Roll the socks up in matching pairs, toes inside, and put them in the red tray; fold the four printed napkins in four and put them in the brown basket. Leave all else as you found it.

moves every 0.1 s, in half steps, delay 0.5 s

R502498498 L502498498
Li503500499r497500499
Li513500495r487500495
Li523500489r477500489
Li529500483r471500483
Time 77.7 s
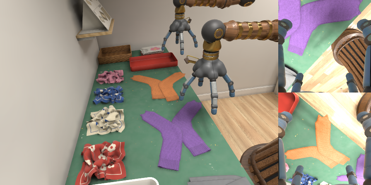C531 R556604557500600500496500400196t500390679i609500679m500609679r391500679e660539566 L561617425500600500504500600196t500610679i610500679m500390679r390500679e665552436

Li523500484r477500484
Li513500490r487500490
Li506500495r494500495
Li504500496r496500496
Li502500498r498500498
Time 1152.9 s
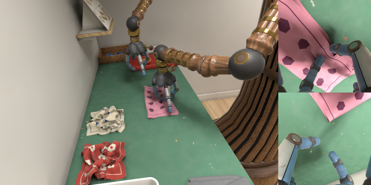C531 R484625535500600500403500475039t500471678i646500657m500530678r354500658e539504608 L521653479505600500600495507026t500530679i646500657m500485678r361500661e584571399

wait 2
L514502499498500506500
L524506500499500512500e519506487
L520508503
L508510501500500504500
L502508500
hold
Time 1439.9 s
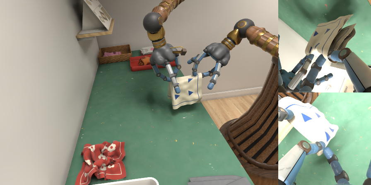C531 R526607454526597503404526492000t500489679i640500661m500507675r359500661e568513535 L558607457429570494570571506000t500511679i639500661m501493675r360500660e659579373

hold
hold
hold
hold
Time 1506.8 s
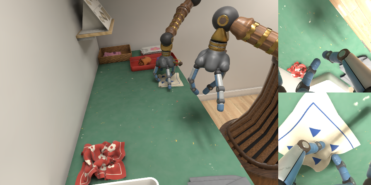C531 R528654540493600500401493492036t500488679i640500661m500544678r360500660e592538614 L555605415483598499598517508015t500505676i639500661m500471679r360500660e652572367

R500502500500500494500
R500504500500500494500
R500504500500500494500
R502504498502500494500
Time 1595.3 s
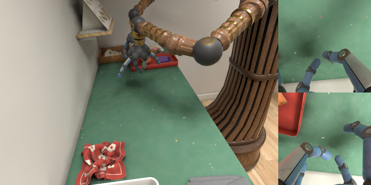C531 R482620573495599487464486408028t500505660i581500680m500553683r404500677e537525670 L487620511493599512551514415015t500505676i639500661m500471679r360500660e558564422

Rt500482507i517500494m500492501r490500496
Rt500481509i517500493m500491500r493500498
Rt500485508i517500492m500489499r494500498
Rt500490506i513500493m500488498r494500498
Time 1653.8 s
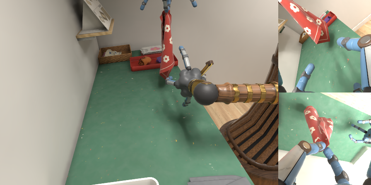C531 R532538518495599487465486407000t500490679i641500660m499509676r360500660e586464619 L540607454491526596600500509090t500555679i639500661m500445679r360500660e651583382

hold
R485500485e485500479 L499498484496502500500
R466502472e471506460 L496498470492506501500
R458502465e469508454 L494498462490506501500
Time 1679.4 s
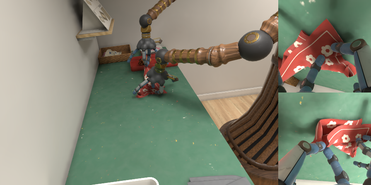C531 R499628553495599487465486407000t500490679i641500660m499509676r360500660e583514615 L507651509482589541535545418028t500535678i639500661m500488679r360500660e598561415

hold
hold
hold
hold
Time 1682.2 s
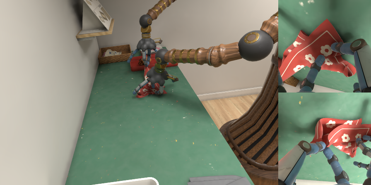C531 R499628553495599487465486407000t500490679i641500660m499509676r360500660e583514615 L507650509482590540535544417030t500536679i639500661m500488679r360500660e597560415

hold
hold
hold
Lt500508500
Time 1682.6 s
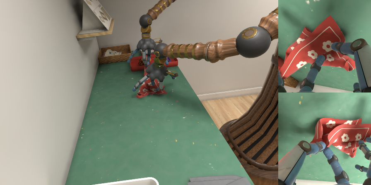C531 R499628553495599487465486407000t500490679i641500660m499509676r360500660e583514615 L508646509484591537536541416030t500537679i639500661m500488679r360500660e595557415

hold
hold
hold
hold
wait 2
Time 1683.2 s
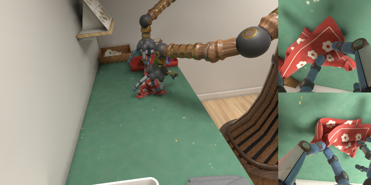C531 R500628553495599487465486407000t500490679i641500660m499509676r360500660e583514615 L508646509484591537536541416036t500543679i639500661m500488679r360500660e595557415

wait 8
L516498501492502497500
L528498506482502493500
L533500508479502491500
L533500508479502491500
L532500506477502491500
L535500508477502491500
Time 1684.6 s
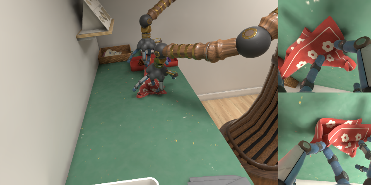C531 R500628553495599487465486407000t500490679i641500660m499509676r360500660e583514615 L509646509485592535536538415038t500545679i639500661m500488679r360500660e595557415

L532500506479502491500
L530504506479502491500
L520510505486502493500
L508516501492502497500
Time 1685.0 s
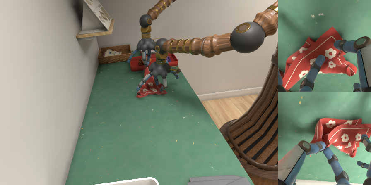C531 R500628553495599487465486407000t500490679i641500660m499509676r360500660e583514615 L516647511491598520537522410038t500545679i639500661m500488679r360500660e591553421

L502518498496500498500
L502518500496500498500
L502510498e496492524
hold
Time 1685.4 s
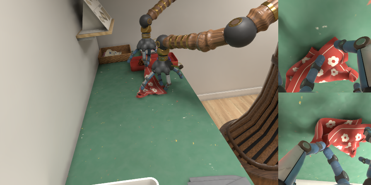C531 R500628553495599487465486407000t500490679i641500660m499509676r360500660e583514615 L522648512497600506536507407038t500545679i639500661m500488679r360500660e589551429

hold
hold
hold
hold
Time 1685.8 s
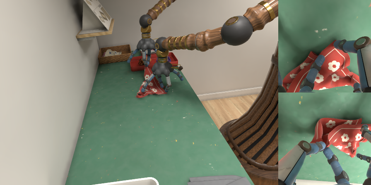C531 R499628553495599487465486407000t500490679i641500660m499509676r360500660e583514615 L522652512499600503536504407038t500545679i639500661m500488679r360500660e588550434

L500500502500498500500
L496502504
L496500504500498500500
L496500504
hold
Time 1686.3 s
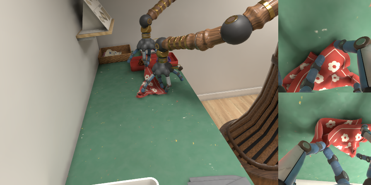C531 R500628553495599487465486407000t500490679i641500660m499509676r360500660e583514615 L522652512498600503536504407038t500545679i639500661m500488679r360500660e588550433

hold
L502496498
hold
hold
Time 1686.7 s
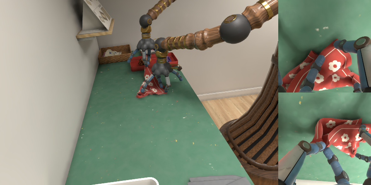C531 R499628553495599487465486407000t500490679i641500660m499509676r360500660e583514615 L520653513499600503537503407038t500545679i639500661m500488679r360500660e588550436

L502502498496498500500
L502506498494498498500
L502508498494500498500
L504508498496500498500
hold
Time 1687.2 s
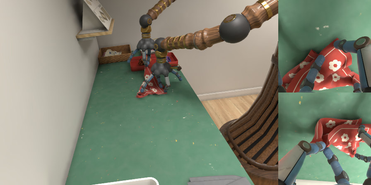C531 R500628553495599487465486407000t500490679i641500660m499509676r360500660e583514615 L520653513499600503537504407038t500545679i639500661m500488679r360500660e588550437

hold
L504502496498500500500
hold
hold
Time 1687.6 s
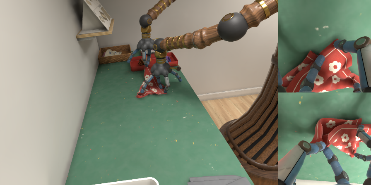C531 R500628553495599487465486407000t500490679i641500660m499509676r360500660e583514615 L520655513500600499538499408038t500545679i639500661m500488679r360500660e588549441

hold
hold
Lt500490500
Lt500488500
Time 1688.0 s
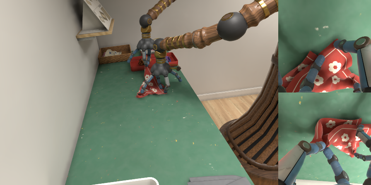C531 R500628553495599487465486407000t500490679i641500660m499509676r360500660e583514615 L520655513500600499538499408038t500545679i639500661m500488679r360500660e587549442

Lt500490500
hold
hold
hold
hold
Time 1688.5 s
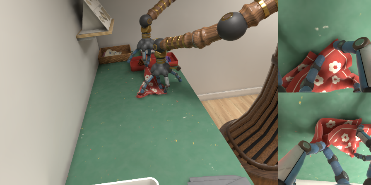C531 R500628553495599487465486407000t500490679i641500660m499509676r360500660e583514615 L520655513500600498538499408030t500537679i639500661m500488679r360500660e587549442

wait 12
L504498494
L503494492
L504490494
L504488496
L504490496
hold
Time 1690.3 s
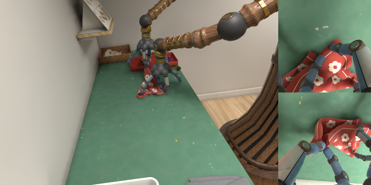C531 R500628553495599487465486407000t500490679i641500660m500509676r360500660e583514615 L520655513500600498538498408026t500533679i639500661m500487679r360500660e587549441

hold
hold
hold
hold
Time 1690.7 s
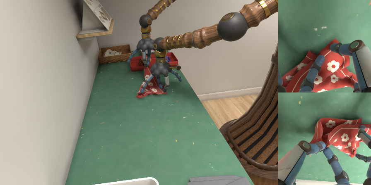C531 R500628553495599487465486407000t500490679i641500660m500508676r360500660e583514615 L520653512500600498538498408026t500533679i639500661m500488679r360500660e587548440

Lt500512500
hold
hold
hold
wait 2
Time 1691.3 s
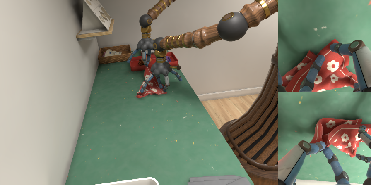C531 R500628553495599487465486407000t500490679i641500660m500508676r360500660e583514615 L520653512500600498538498408028t500535679i639500661m500488679r360500660e587548440

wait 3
L504504498502500500500
L504508500504500500500
L504508500504500500500
L504506500504500502500
L504504498
hold
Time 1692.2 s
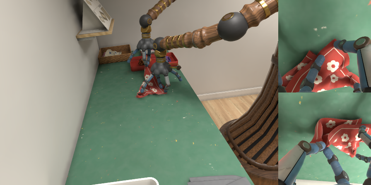C531 R500628553495599487465486407000t500490679i641500660m500508676r360500660e583514615 L520653512500600498538498408038t500545679i639500661m500488679r360500660e587549440

L504502498
hold
Lt500500499
Lt500499499
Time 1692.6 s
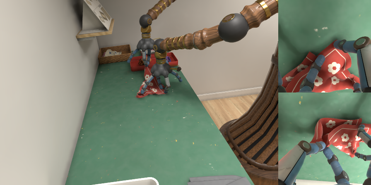C531 R500628553495599487465486407000t500490679i641500660m500508676r360500660e583514615 L520655513500600501538501408037t500544679i639500661m500488679r360500660e588550439

hold
Lt500500501
Lt500501501
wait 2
Lt500502501
hold
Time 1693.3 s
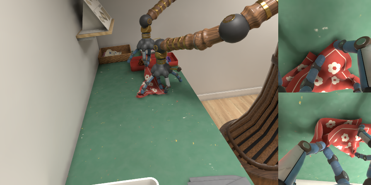C531 R500628553495599487465486407000t500489679i641500660m500508676r360500660e583514615 L520655513500600501538501408036t500544678i639500661m500488678r360500660e588550439

hold
Lt500503500
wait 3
Lt500500501
Lt500498501
Lt500497501
Lt500496500
hold
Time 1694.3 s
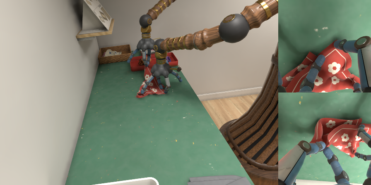C531 R500628553495599487465486407000t500489679i641500660m500508676r360500660e583514615 L520655512500600501538501408037t500545679i639500661m500488679r360500660e588550439

Lt500497499
Lt500499498
Lt500501498
Lt500503499
Lt500503501
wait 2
Lt500500501
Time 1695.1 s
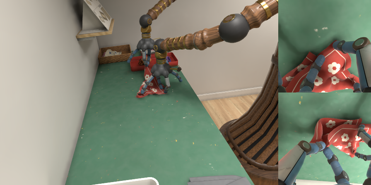C531 R500628553495599487465486407000t500489679i641500660m500508676r360500660e583514615 L520655513500600501538501408034t500541678i639500661m500488678r360500660e588550439

hold
Lt500499501
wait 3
Lt500501499
hold
hold
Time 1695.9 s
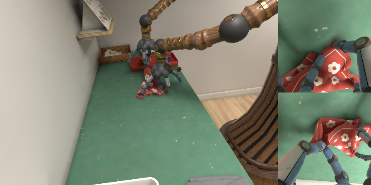C531 R500628553495599487465486407000t500489679i641500660m500508676r360500660e583514615 L520655512500600501538501408036t500543679i639500661m500488679r360500660e588550439

Lt500501500
hold
hold
Lt500500501
Lt500499501
hold
Lt500499501
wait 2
Lt500501499
Lt500502499
Lt500489499
Lt500487501
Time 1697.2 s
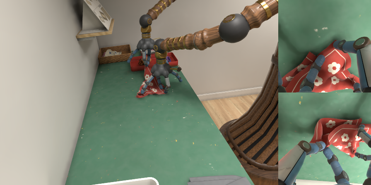C531 R500628553495599487465486407000t500489679i641500660m499508676r360500660e583514615 L520655512500600501538501408036t500543679i639500661m500488679r360500660e588550439

hold
hold
hold
hold
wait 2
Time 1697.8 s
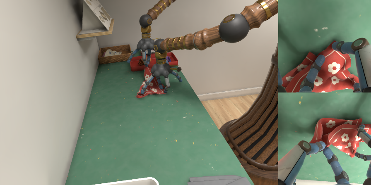C531 R500628553495599487465486407000t500489679i641500660m499508676r360500660e583514615 L520655512500600501538501408028t500535679i639500661m500488679r360500660e588550439

hold
hold
hold
L502504502500500500500
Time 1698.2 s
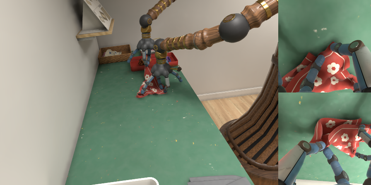C531 R500628553495599487465486407000t500489679i641500660m499508676r360500660e583514615 L521655512500600500538500408027t500534680i639500661m500488679r360500660e588550439

L502504504498500498500
hold
hold
L504502500
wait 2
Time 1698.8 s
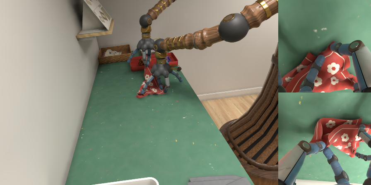C531 R500628553495599487465486407000t500489679i641500660m499508676r360500660e583514615 L520655512501600499538499408026t500534680i639500661m500488679r360500660e588549441

hold
Lt500488499
Lt500490502
hold
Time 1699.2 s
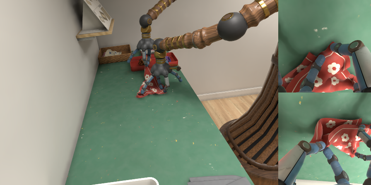C531 R500628553495599487465486407000t500489679i641500660m499508676r360500660e583514615 L520655512501600498538498408025t500533680i639500661m500489678r360500660e588549442

hold
hold
hold
hold
hold
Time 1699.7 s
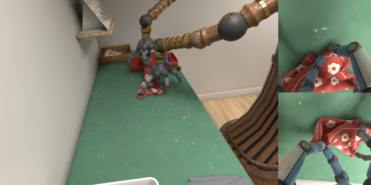C531 R500628553495599487465486407000t500489679i641500660m499508676r360500660e583514615 L520654512501600498538498408019t500526682i639500661m500488679r360500660e588549441

hold
L502508502500502500500
L502508504496502498500
hold
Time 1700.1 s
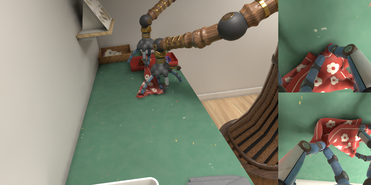C531 R500628553495599487465486407000t500489679i641500660m499508676r360500660e583514615 L520654512501600498538497408018t500526683i639500661m500488679r360500660e587549442

hold
hold
hold
Lt500489499
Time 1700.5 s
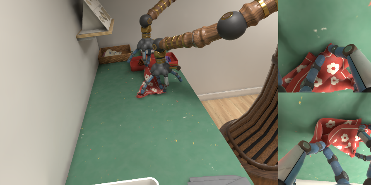C531 R500628553495599487465486407000t500489679i641500660m499508676r360500660e583514615 L520654512503600495538494408018t500526683i639500661m500488679r360500660e587548445

hold
hold
hold
hold
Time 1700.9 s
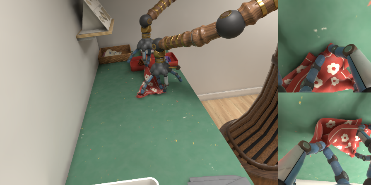C531 R500628553495599487465486407000t500489679i641500660m499508676r360500660e583514615 L520654512503600494538494408018t500526683i639500661m500488679r360500660e587548446

L502508504
hold
hold
hold
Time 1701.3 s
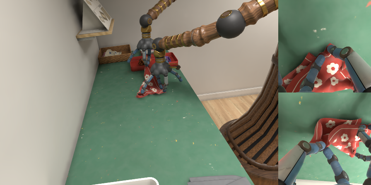C531 R500628553495599487465486407000t500489679i641500660m499508676r360500660e583514614 L521654512503600494538493408016t500523685i639500661m500488679r360500660e587547446

L502508504502500500500
L502508504500500500500
L502508506498500500500
L502506506498500500500
L502506504500500500500
Lt500493498
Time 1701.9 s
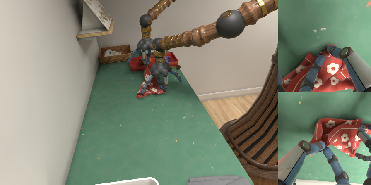C531 R500628553495599487465486407000t500489679i641500660m499508676r360500660e583514615 L521654512503600494538493408015t500522685i639500661m500488679r360500660e587547447

hold
Lt500493498
Lm500509495
hold
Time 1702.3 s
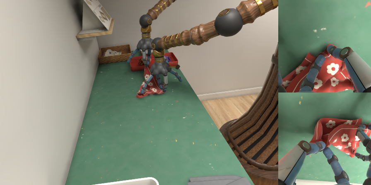C531 R500628553495599487465486407000t500489679i641500660m499508676r360500660e583514615 L520654512505599490538489408014t500521684i639500661m500488679r360500660e587546451

hold
hold
hold
hold
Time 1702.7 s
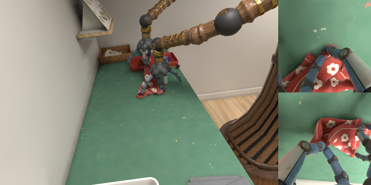C531 R500628553495599487465486407000t500489679i641500660m499508676r360500660e583514615 L521654512505599489538488408013t500520685i639500661m500488679r360500660e587546451

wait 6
Lm500489505
hold
Lm500490504
hold
hold
hold
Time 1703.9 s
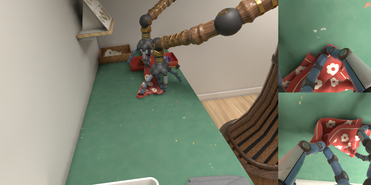C531 R500628553495599487465486407000t500489679i641500660m499508676r360500660e583514615 L521654512505599489538488408004t500520685i639500661m500497674r360500660e587546451

hold
hold
hold
hold
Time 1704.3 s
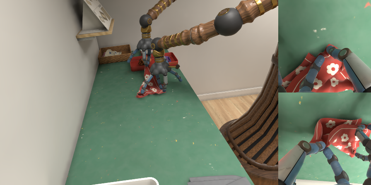C531 R500628553495599487465486407000t500489679i641500660m499508676r360500660e583514615 L521654512505599489538488408016t500520685i639500661m500485679r360500660e587546451

L502504504502502500500
L502504504500502500500
Lt500494498
L502502502500500500500t500493498
Lt500492498
Lt500493498
Lt500493498
Lt500493498
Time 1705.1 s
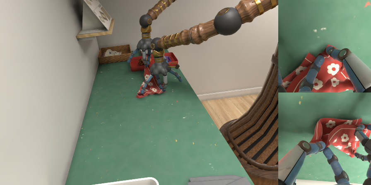C531 R500628553495599487465486407000t500489679i641500660m499508676r360500660e583514615 L520654512505599488537487408013t500518684i639500661m500486679r360500660e587546453

Lt500494498
L506500500t500494498
Lt500494498
Lt500495498
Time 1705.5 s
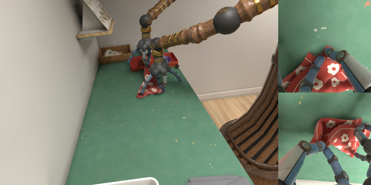C531 R500628553495599487465486407000t500489679i641500660m499508676r360500660e583514615 L520654513506599488538487408007t500512683i639500661m500486678r360500660e587546454

Lt500494498
hold
hold
hold
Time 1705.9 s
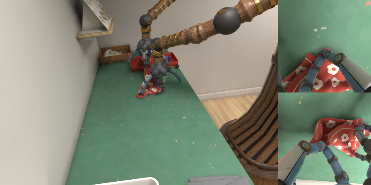C531 R500628553495599487465486407000t500489679i641500660m499508676r360500660e583514615 L520655513505599488538487408000t500506681i639500661m500486678r360500660e587546453

hold
hold
Lt500508503m500512494
hold
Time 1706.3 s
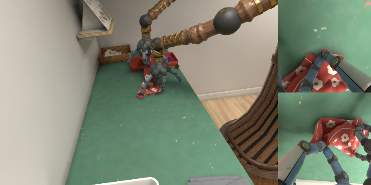C531 R500628553495599487465486407000t500489679i641500660m499508676r360500660e583514615 L520655512505599488538487408000t500505681i639500661m500485679r360500660e587546453

Lt500508503
Lt500508502m500511493
Lt500508502m500510494
Lt500508502
Lt500508501
hold
Lt500506500
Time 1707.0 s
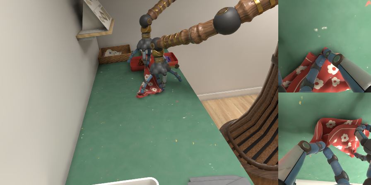C531 R500628553495599487465486407000t500489679i641500660m499508676r360500660e583514615 L520654513505599488537487408000t500510683i639500661m500492676r360500660e587546453

Lt500503498
Lt500497495
Lt500487491
Lt500485492
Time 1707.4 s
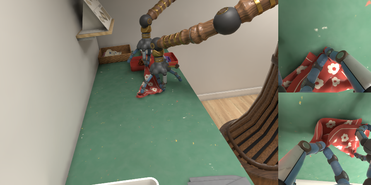C531 R500628553495599487465486407000t500489679i641500660m499508676r360500660e583514615 L520654513505599488537487408000t500515683i639500661m500499672r360500660e587546453

Lt500487495
Lt500489496
L504492498
L504482498
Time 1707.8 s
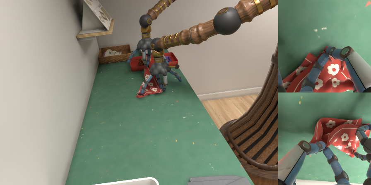C531 R499628553495599487465486407000t500489679i641500660m499508676r360500660e583514615 L520655513505599488537487408000t500517680i639500661m500501670r360500660e587546453

L502476496
L502476496
L504478498
L504478500
